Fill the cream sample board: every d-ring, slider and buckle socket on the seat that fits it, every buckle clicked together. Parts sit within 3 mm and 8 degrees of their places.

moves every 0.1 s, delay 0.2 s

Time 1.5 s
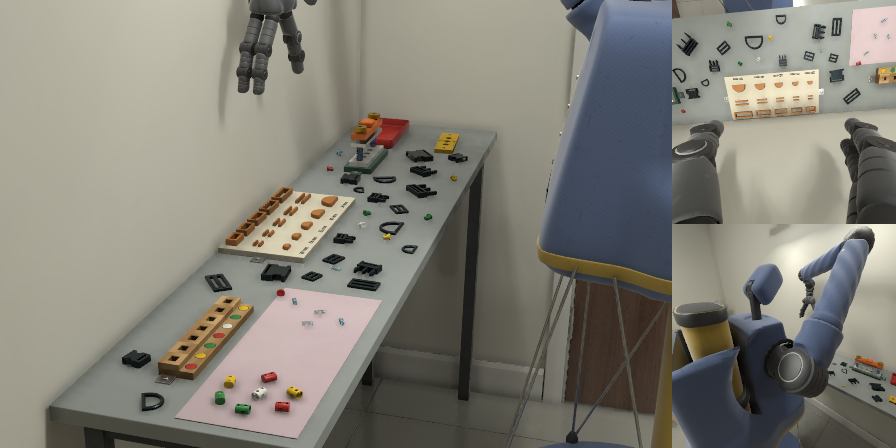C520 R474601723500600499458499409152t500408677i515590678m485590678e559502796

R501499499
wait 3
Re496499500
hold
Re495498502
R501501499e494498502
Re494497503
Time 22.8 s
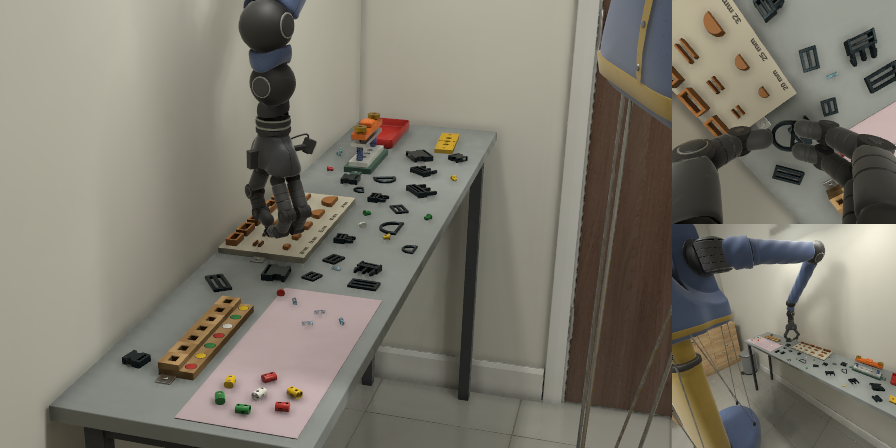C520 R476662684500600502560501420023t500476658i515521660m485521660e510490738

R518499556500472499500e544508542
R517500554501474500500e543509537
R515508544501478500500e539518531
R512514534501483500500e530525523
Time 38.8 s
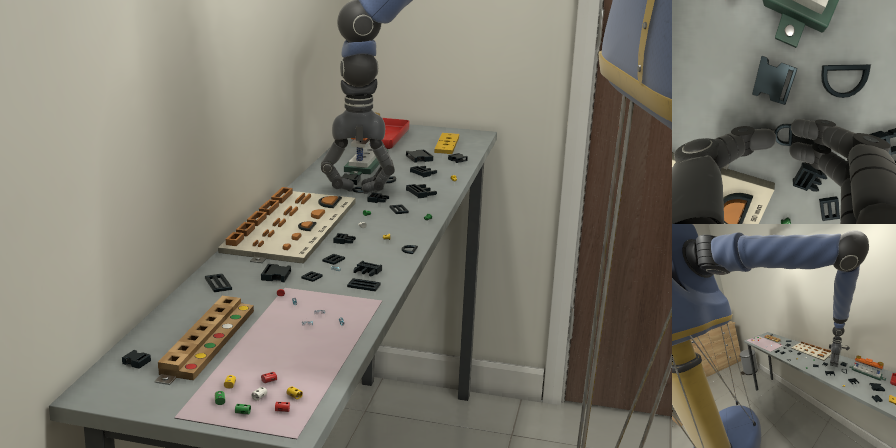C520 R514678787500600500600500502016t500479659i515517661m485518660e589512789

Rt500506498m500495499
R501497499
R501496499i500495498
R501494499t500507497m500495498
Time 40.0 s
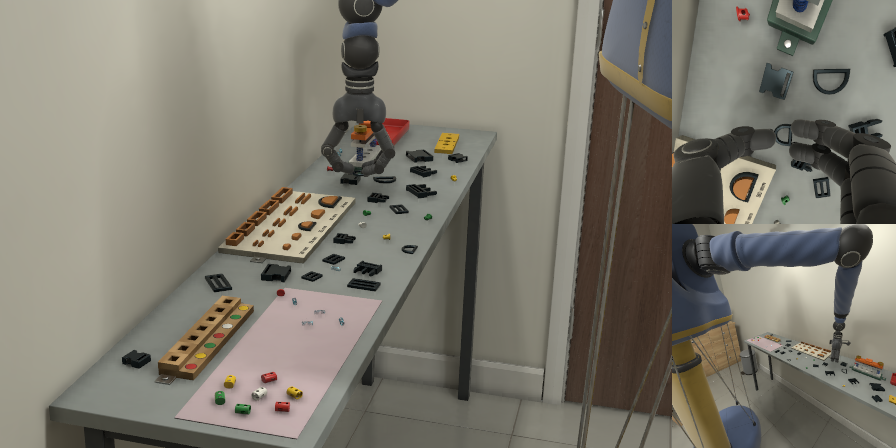C520 R514668787500600500600500502016t500479659i515517660m485517660e596509791

hold
hold
hold
hold
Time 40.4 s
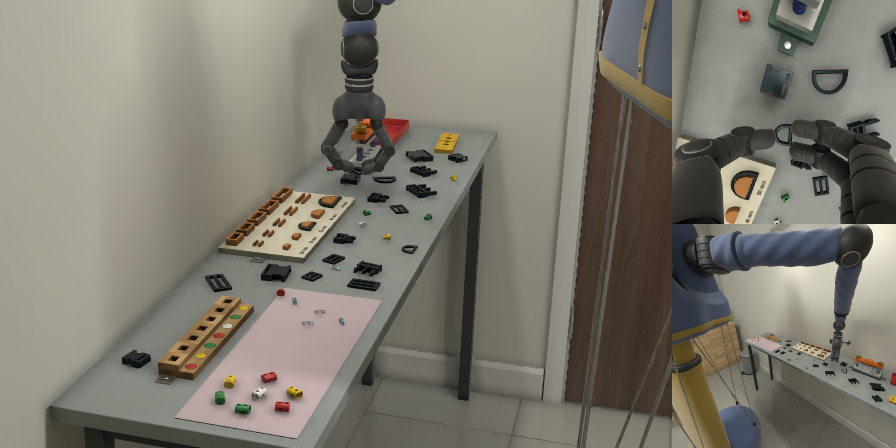C520 R514668787500600500600500502016t500479659i515517660m485517660e596509791

R501498499
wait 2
R500492496
R498486491
R493486478500502501500
R488489466500504501500t500507496i500496499
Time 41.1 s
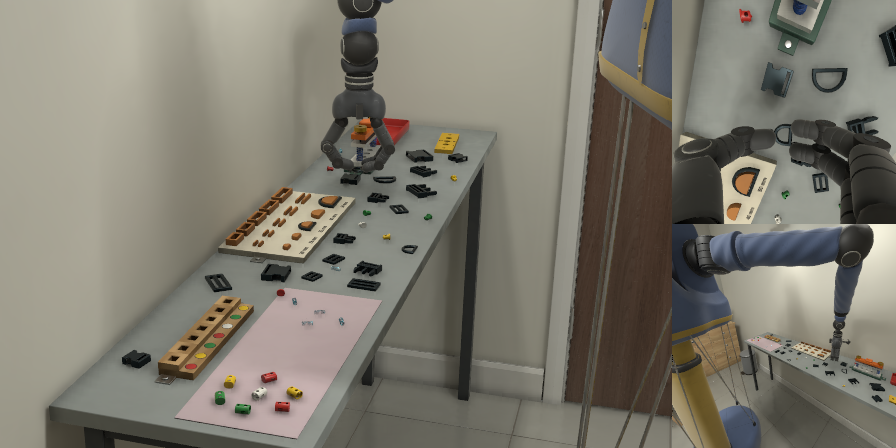C520 R513666786500600500600500502016t500479659i515517660m485517660e596509791

R484493454500505500500
R481497446500505500500
R479499443500505500500
R480499444500505501500
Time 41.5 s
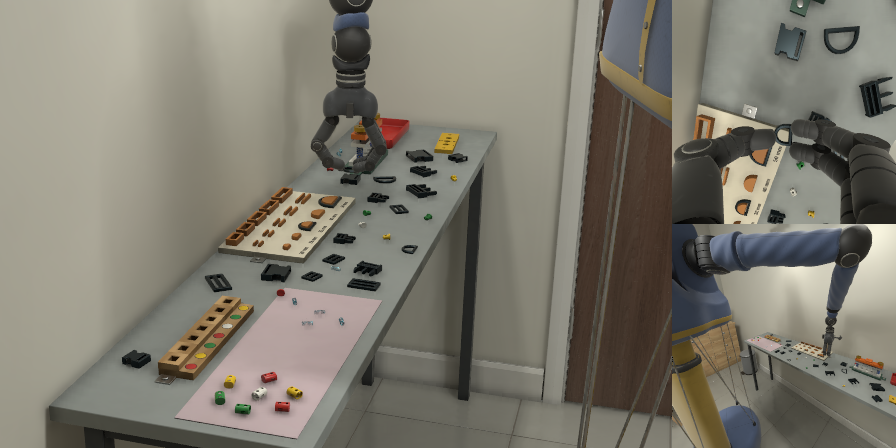C520 R507662769499600500600501496016t500479659i515517660m485518661e593509790

R481499445500505501500e465504490
R480498443499506501500e460504487
R479497443499506500500
R481499444500505500500
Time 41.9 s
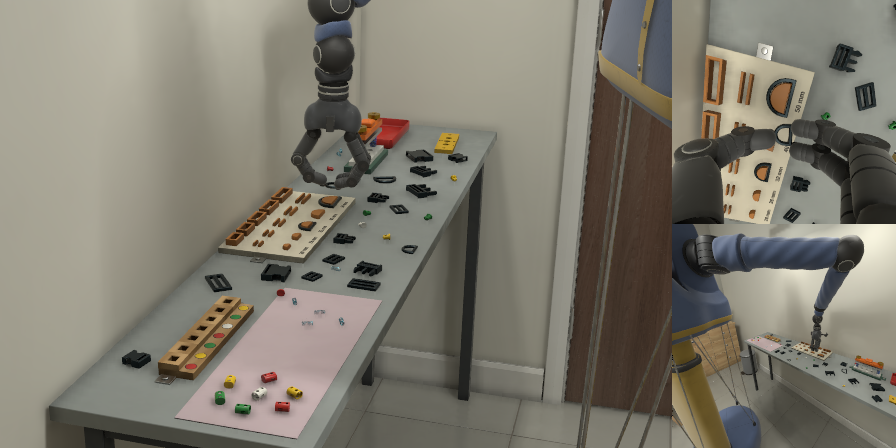C520 R498662744498600500599502488016t500479659i515517661m485518661e579511786

R481499444500505501500
R480498445499505501500
R480499445499505500500e459506479
R481501447499505501500
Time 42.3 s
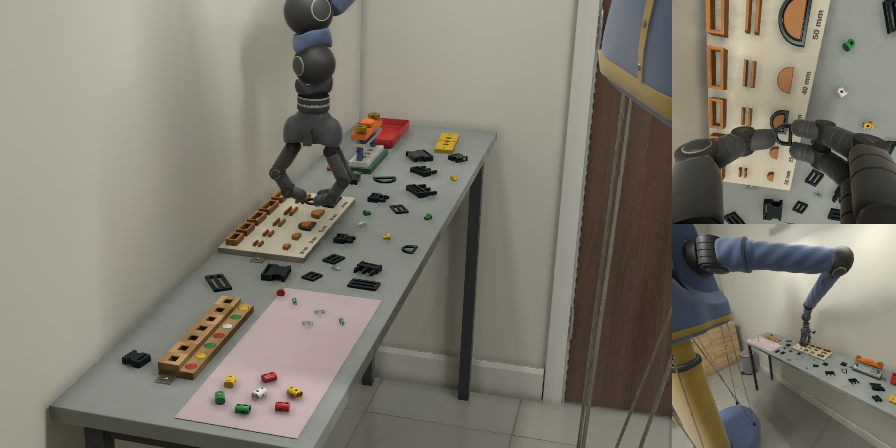C520 R489662719497600500598503479016t500479659i515517661m485518661e561514779

R484507456500504501500
R490513467500503500500
R495513481500502500500
R498509493
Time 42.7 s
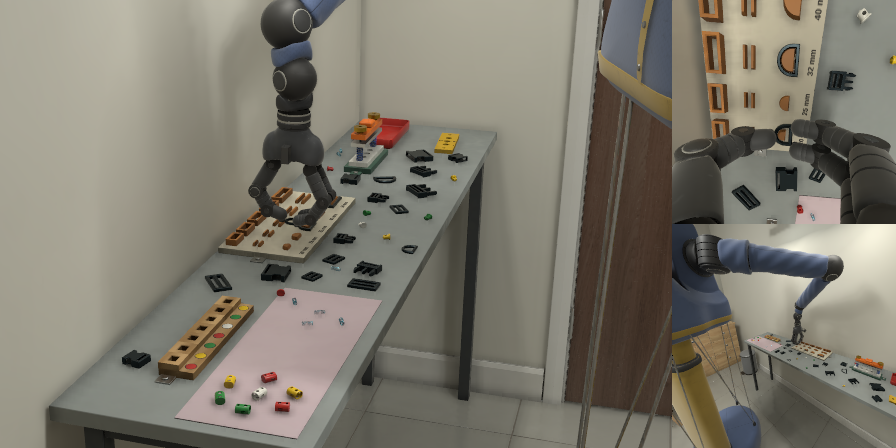C520 R481665698497600500596503472016t500479659i515517661m485518661e544518769

R501504498
hold
R501498499
hold
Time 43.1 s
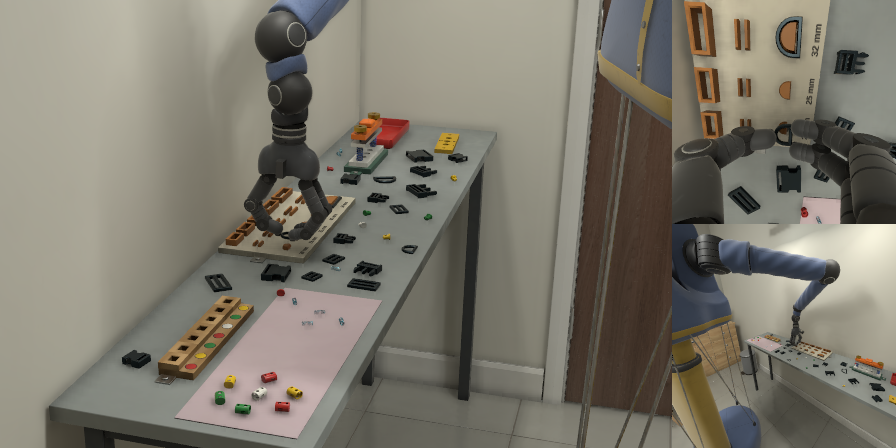C520 R480669695497600500596503471016t500479659i515517661m485518661e539522765

hold
R500501499
R500504499500501499500
R500505499
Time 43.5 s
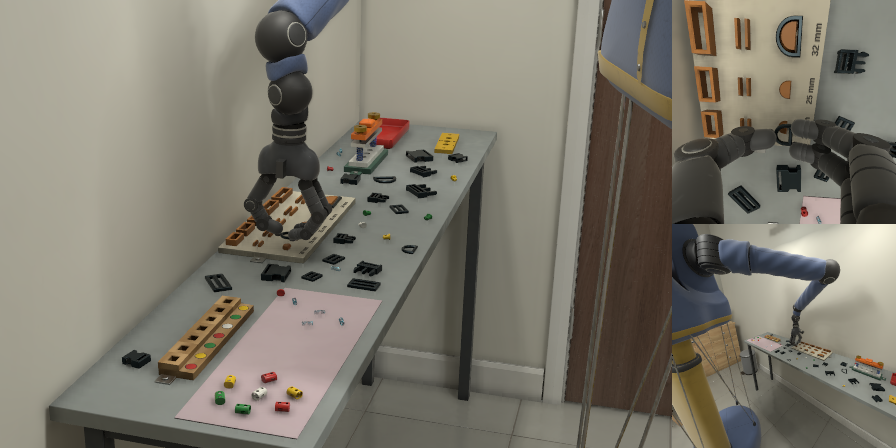C520 R480669695497600500596503471016t500479659i515517661m485518661e539522765

R499506499500500499500
R500505499
R501504499
R501504499
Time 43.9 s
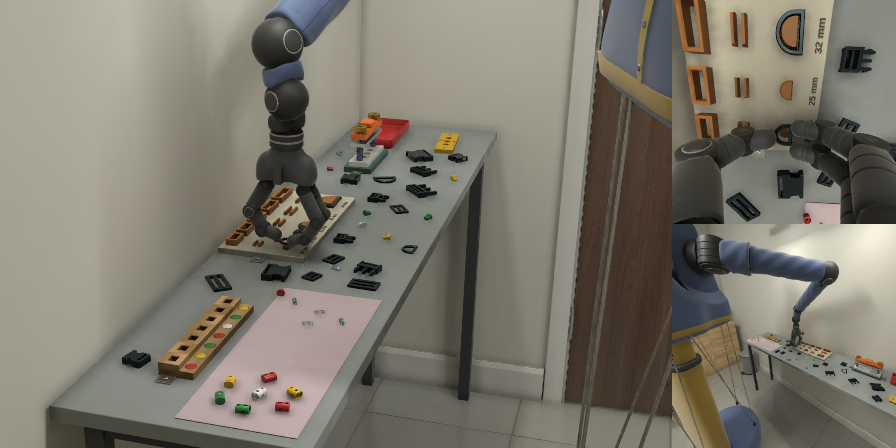C520 R479672695499600499596501471016t500479659i515517661m485518661e537523763

R501503499e498502498
R502501499e498498499
hold
hold
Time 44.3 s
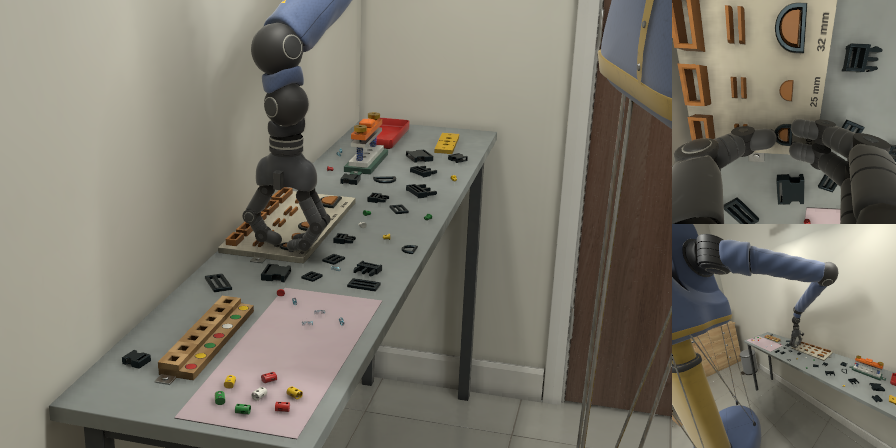C520 R479674695499600499596501471016t500479659i515517661m485518661e537524763

Rt500505497i500497499m500496498
Rt500502499i500499500m500499499
Rt500499500i500501500m500501500
Rt500497500i500502500m500502500
Rt500496500i500504500m500504500
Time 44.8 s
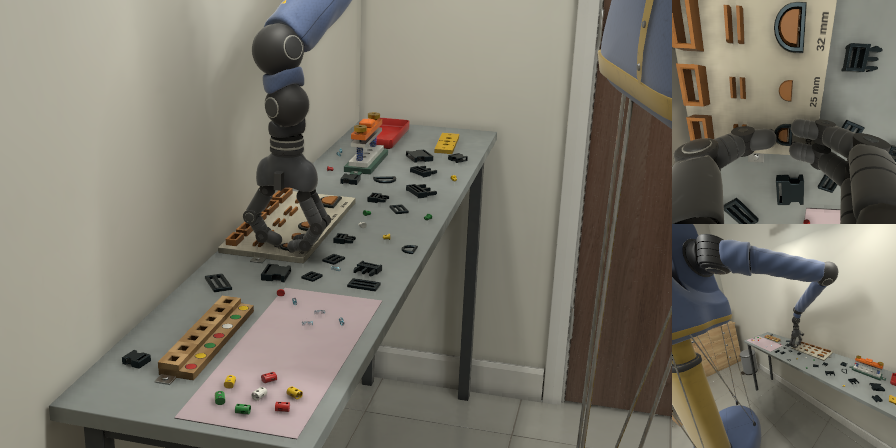C520 R480675695498600499596501471016t500479659i515517661m485518661e536524762

Ri500505500m500505500
Rt500499500m500503500
hold
R500498500
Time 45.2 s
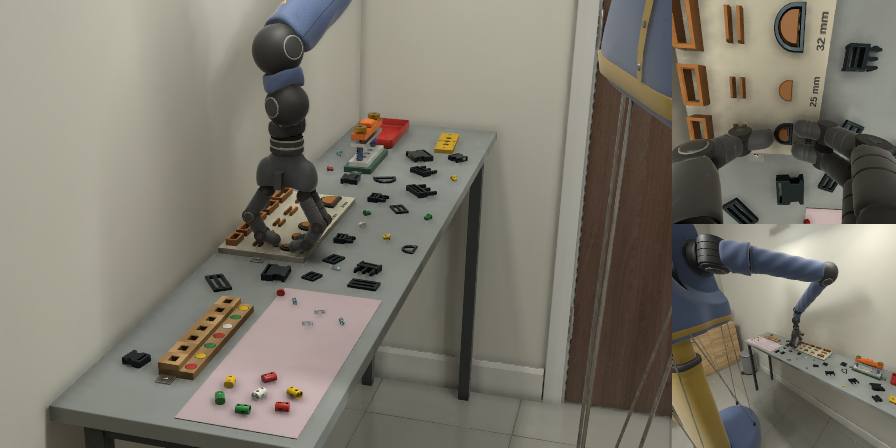C520 R480675695498600499596501471023t500476659i515521661m485521661e536524762

R500492500
R503485499
R510475500
R520469501t500498500i500502500m500503500
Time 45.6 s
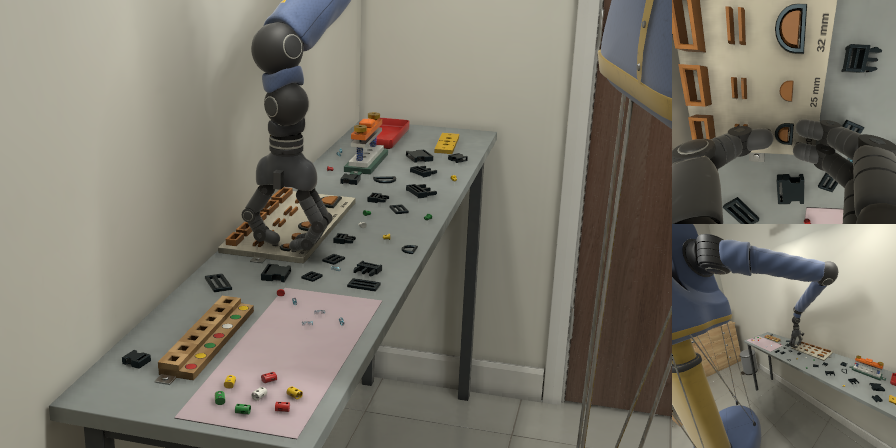C520 R479674695499600499596501471024t500476659i515523661m485522661e536523763

R537477503i500502500
R552489504500501499500i500502499
R561496505e535498521
R563498505500501499500e536497520
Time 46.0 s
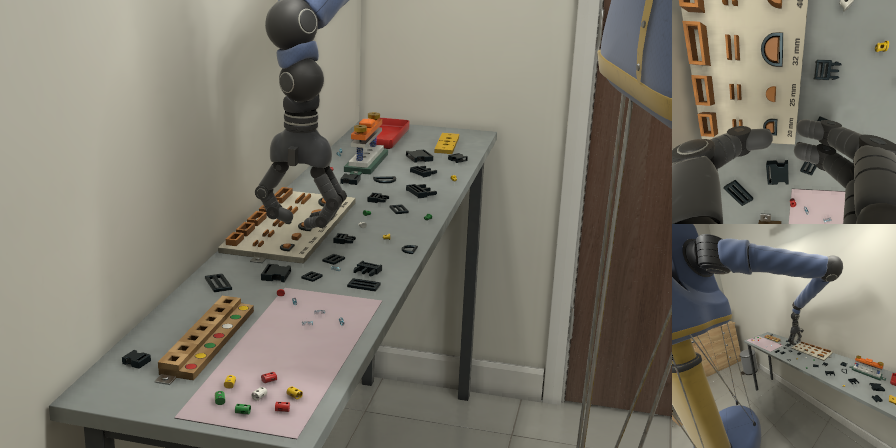C520 R488663696498600499596502471027t500475659i515524661m485524661e545519769

R564499505e539497520
R563500505e540497519
R554503504500501499500e533500514
R543506503e525502509
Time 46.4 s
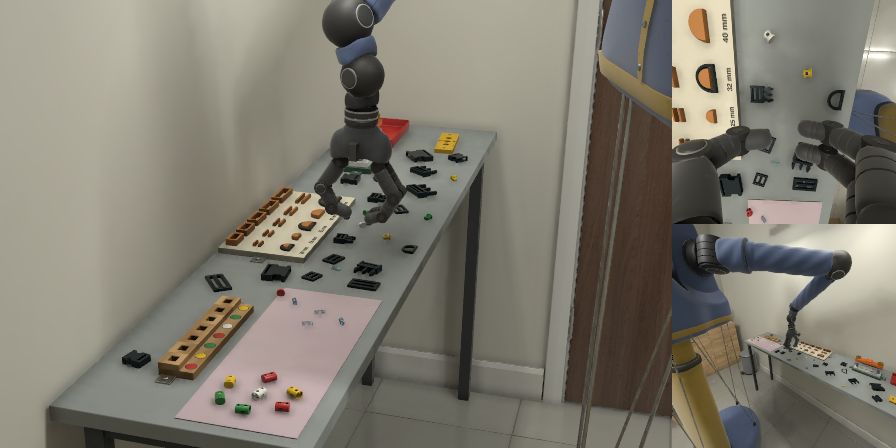C520 R516663699499600500595501469029t500474659i515525660m485525661e561517779

R526508502e514501505
R512509501
R505506499
hold
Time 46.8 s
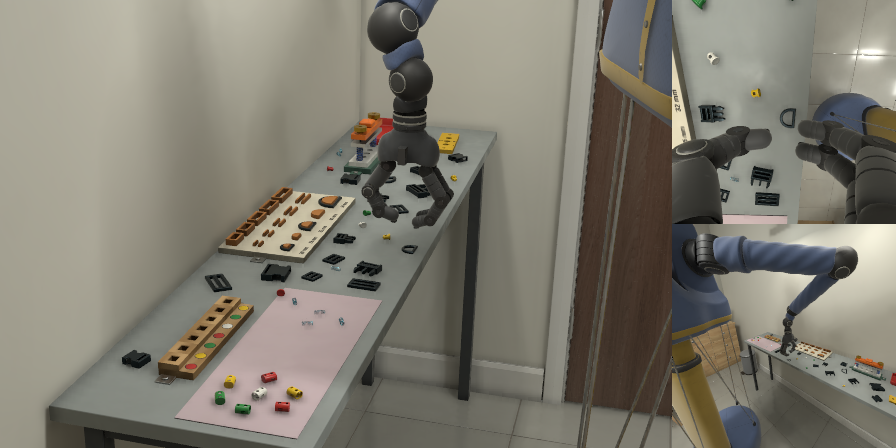C520 R534665701499600500595501468029t500474659i515525660m485525661e571518783

hold
hold
R500501500
R500505500
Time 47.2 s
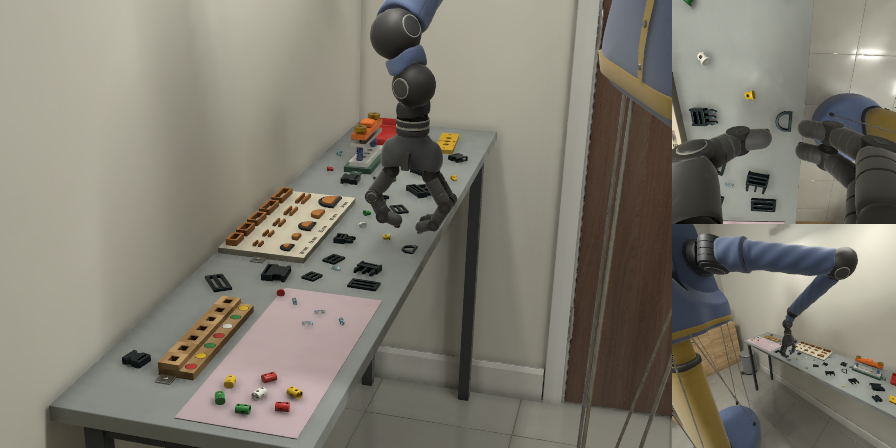C520 R536667701500600500595500468029t500474659i515525660m485525661e571518783

R501511500
R501516500
R501517500
R501515500500501500500
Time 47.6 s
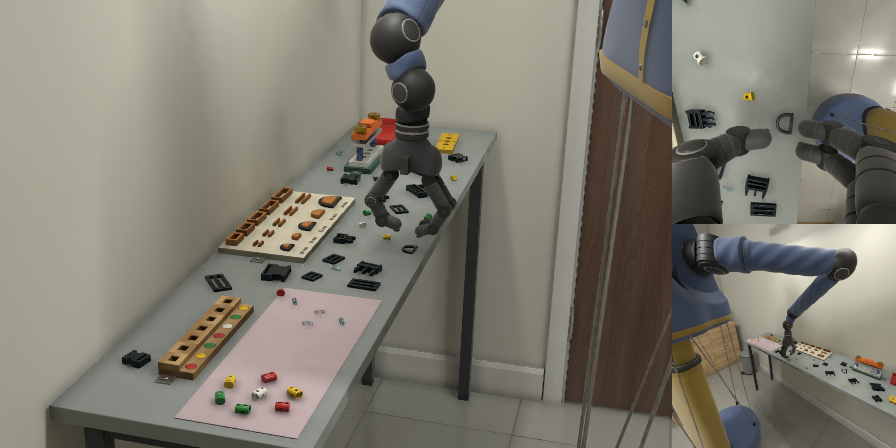C520 R535670701500600500595500468029t500474659i515525660m485525661e570519782

R502511499
R502506499
hold
R501499499
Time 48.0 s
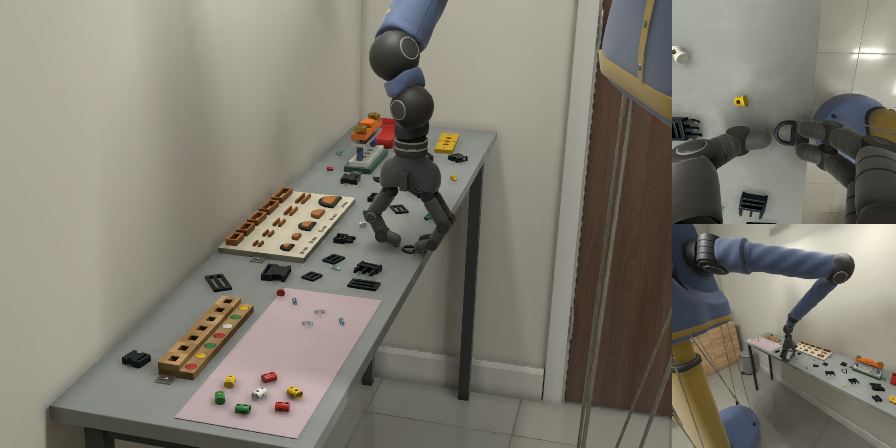C520 R535677702500600500595500467029t500474659i515525660m485525661e568523781

Rt500505500i500496500m500495499
Rt500506500i500495500m500494499
hold
Rt500503500i500495500m500495500
